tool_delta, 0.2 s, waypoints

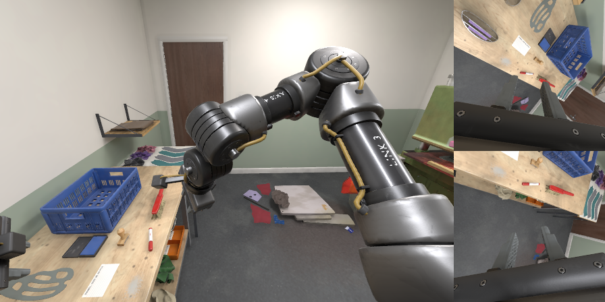R -108 335 412, -34 82 47, -41 -58 71, 41. L -398 334 237, -26 82 52, -43 -58 70, 40. Base. Head -31 24. Camera 924, 0 41 91, 100 0 0

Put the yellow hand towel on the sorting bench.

R503502503500499500500 L504502504500500500500 B508500550 E500500
